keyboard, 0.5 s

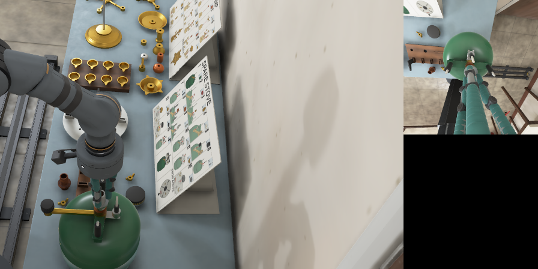R -83 1110 724, 1 100 1, 77 0 -64, 22. Camera 1391, 11 76 65, 99 -15 0

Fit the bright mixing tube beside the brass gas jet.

> f3 x12
